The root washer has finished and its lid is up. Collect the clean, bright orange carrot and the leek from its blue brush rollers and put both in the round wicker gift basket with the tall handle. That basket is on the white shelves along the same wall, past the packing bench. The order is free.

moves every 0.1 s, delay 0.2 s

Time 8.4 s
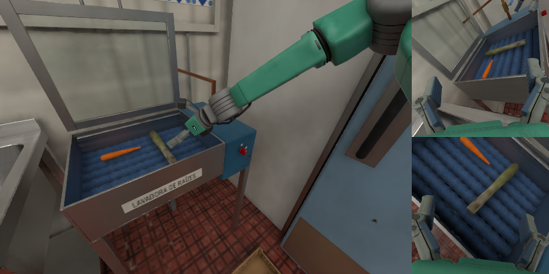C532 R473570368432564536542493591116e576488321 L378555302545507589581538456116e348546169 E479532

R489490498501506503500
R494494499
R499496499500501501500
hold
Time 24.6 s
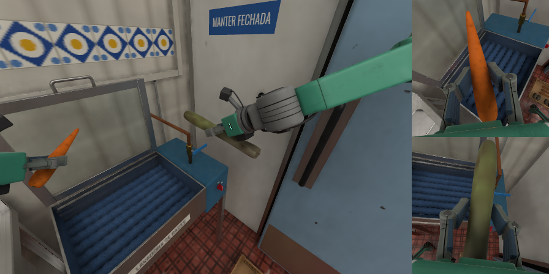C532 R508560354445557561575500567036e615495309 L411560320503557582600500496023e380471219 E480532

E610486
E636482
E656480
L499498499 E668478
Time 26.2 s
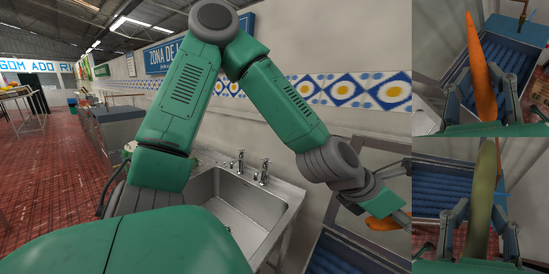C520 R626565207565557550561500420036e573500104 L600565307581557490488500401023e502476345 E575520

hold
B499501501
B497505504
R498498500 B494512509
B491519515
B487526521
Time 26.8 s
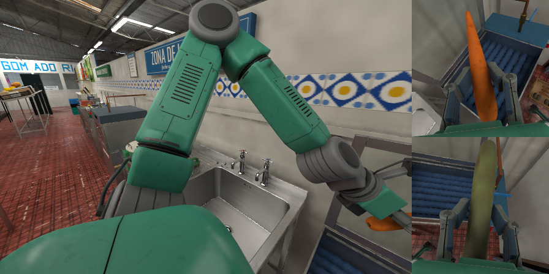C519 R626565207565557550561501420036e572501106 L599565307581558491488501401023e501477347 E575520

B483533527
B479540532
B475545537
B472549541
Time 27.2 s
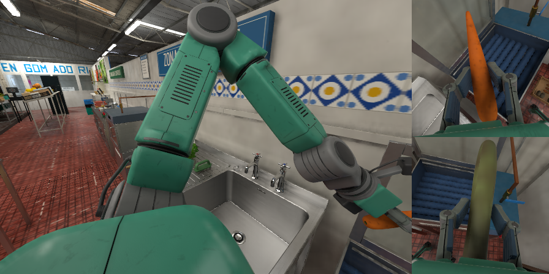C519 R626565209565557550561501421036e572500108 L599565309581557491488500401023e499477350 E575520

B470553545
B468557548
B466560551
B464563554
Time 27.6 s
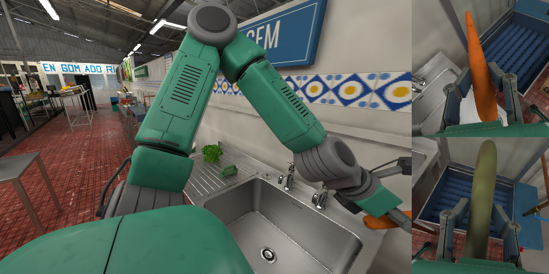C519 R626565208565557550561500420036e573500106 L599565308581557490488500401023e500477347 E575520

B462565555
R497497501500500499500 B462566556
B462566556
B463566556
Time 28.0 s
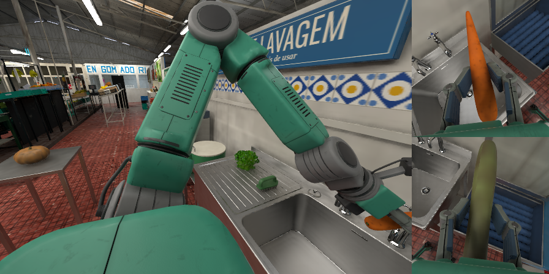C520 R626565207565557550561500420036e573500105 L599565308581557490488500401023e501477346 E575520

B463565554
B464563553
B466560550
B468556547
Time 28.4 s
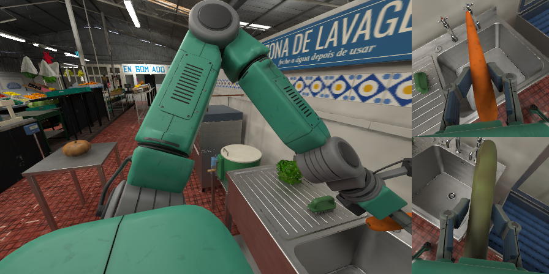C520 R627565207565557550561500420036e573501103 L600565307581557490488500401023e501476345 E575520

B471552544
B474547540
B477542536
B480536531
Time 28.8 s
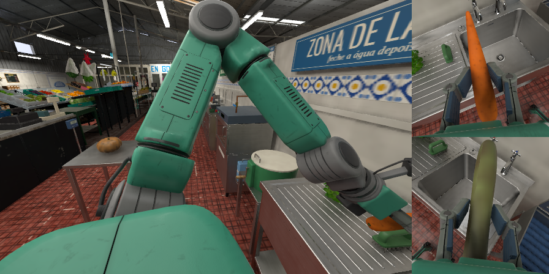C520 R627564206566557550561500420036e574501102 L600565306582557490488500401023e503476343 E575520

B484530525
B487524519
B491517514
B495509508
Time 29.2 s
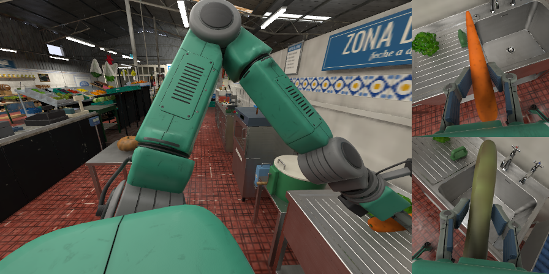C520 R627564206566557550561500420036e574501099 L600565306582557490488500401023e505476342 E575520

B499503504
B503502507
R500499496 B507503514
B510506522
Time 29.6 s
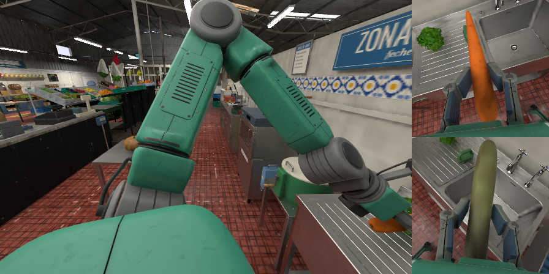C520 R627564206566557550561500420036e573501102 L600565306581557490488500401023e503476343 E575520

B513509531
B517512539
B520514547
B523516554
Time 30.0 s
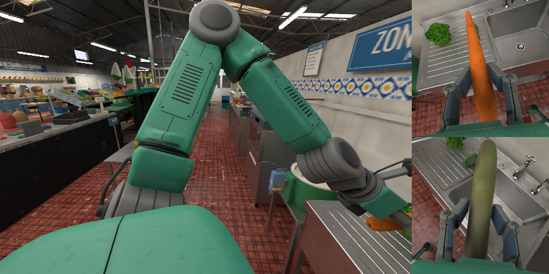C519 R627565208565556550561500420036e573501106 L600565308581557491488501401023e502477347 E575520

B525517561
B528518566
B530520572
B532522576
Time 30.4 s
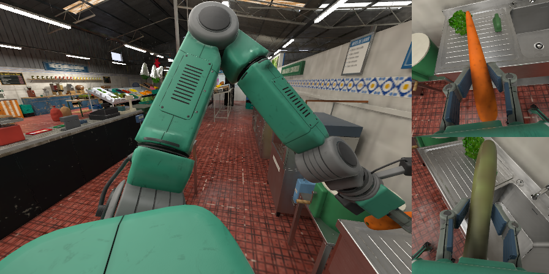C520 R626565208565557550561500420036e573500105 L600565308581557490488500401023e501477347 E575520

B533524581
B534525584
B535526586
B536526587
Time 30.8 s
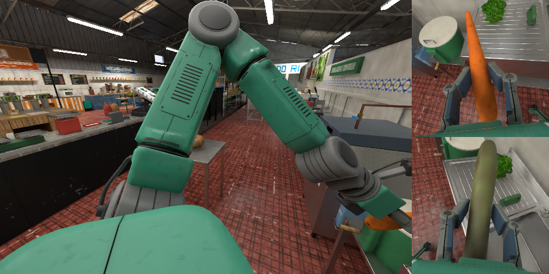C519 R626565208565557550561500420036e573500106 L599565308581557491488500401023e501477347 E575520

B537526589
B536526589
B536526588
B535525585
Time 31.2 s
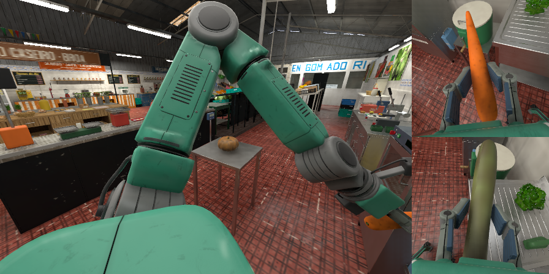C520 R626565208565557550561500420036e573500105 L599565308581557490488500401023e501477347 E575520

B534524582
B533523579
B531522576
B529521571
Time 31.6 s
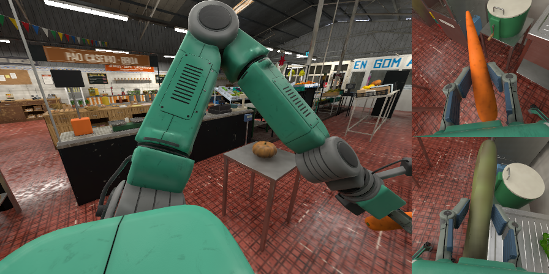C520 R626565207565557550561500420036e573500104 L599565307581557490488500401023e501477346 E575520

B527519565
B525517558
B521514552
B518512545
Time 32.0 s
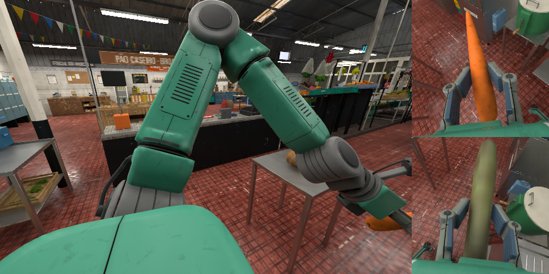C520 R626565207565557550561500420036e573501103 L599565307581557490488500401023e501476345 E575520

B515510537
B512508528
B509506520
B505503512
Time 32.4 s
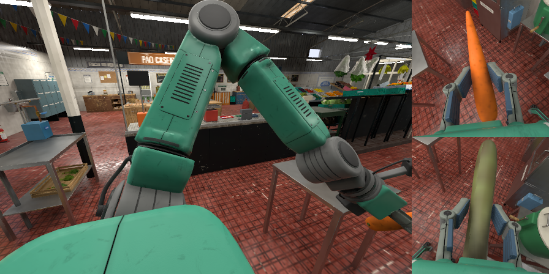C520 R626565207566557550561500420036e573501103 L599565307581557490488500401023e501476345 E575520

hold
hold
hold
hold
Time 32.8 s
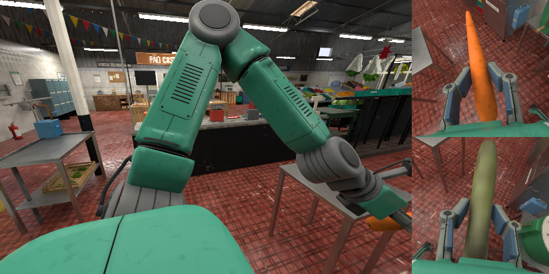C520 R626565207566557550561500420036e573501103 L600565307581557490488500401023e502476344 E575520

hold
hold
hold
hold
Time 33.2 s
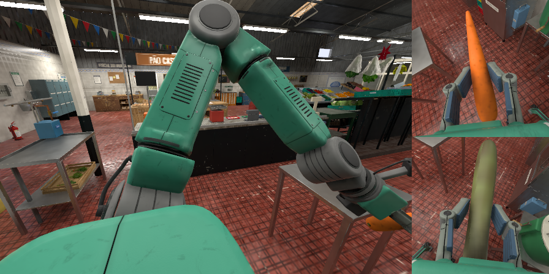C520 R627565207565557550561500420036e573501104 L600565307581557490488500401023e502476345 E575520

hold
E496500
E480500
E453500
E420500
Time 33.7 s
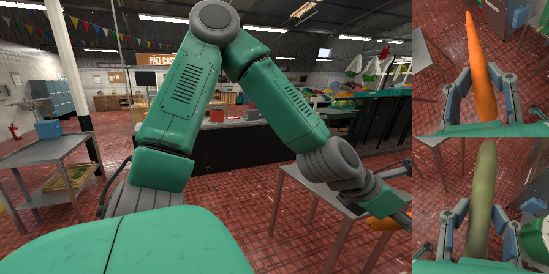C520 R627565208565557550561500421036e574501104 L599565308581557491489500401023e501476345 E575520

E389500
E363500
E345500
E337500
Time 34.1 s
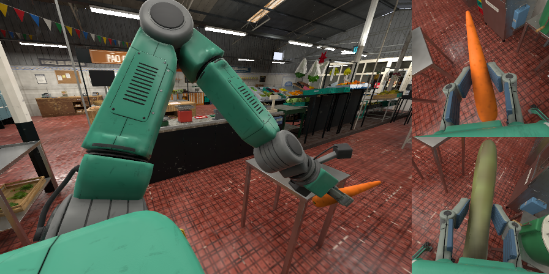C520 R626565249546557569583500445036e609501134 L568565335580557518521500402023e463476339 E556520

E338500
E350500
E370500
E399500
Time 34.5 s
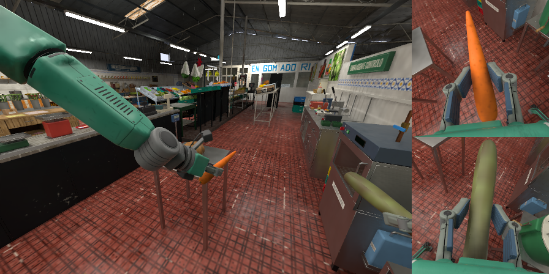C520 R584565322494557582600500508036e642501221 L485565354552557563577500436023e400476292 E518520

E433500
hold
hold
hold
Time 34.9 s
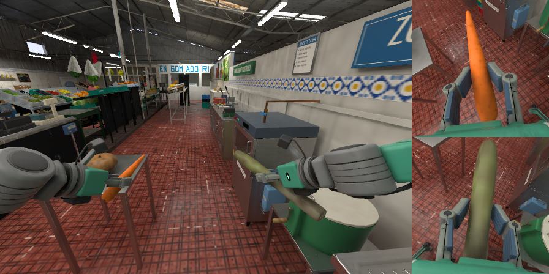C520 R538565348461557572588500548036e632501279 L435565337522557579596500473023e382476246 E494520

hold
hold
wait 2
B501500500
B503500500
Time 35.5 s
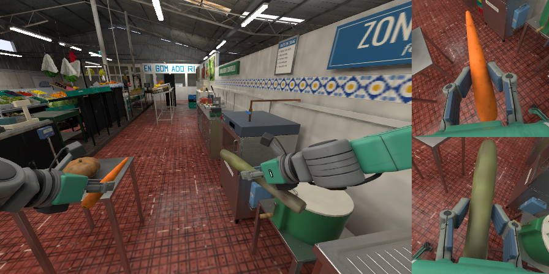C520 R534565349458557571586500550036e630501283 L431565335519557580597500476023e381476242 E492520

B507500500
B511500500
B515500500
B518501500
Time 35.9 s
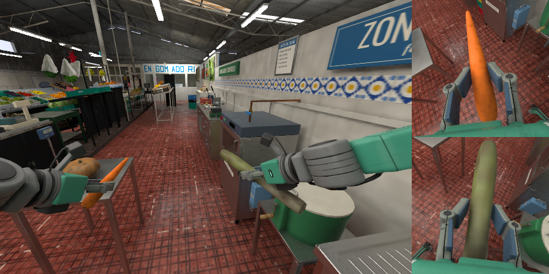C520 R534564349458557571586500550036e630501284 L431565335519557580597500476023e381476243 E492520

B522501500
B525501500
B529500500
B532501500
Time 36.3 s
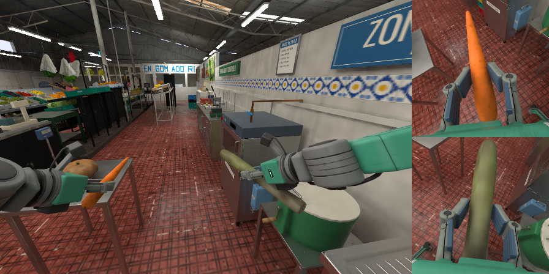C520 R534565349458557571586500550036e630501282 L431565335519557580597500476023e381476241 E492520

B535501500
B538501500
B542501500
B546501500
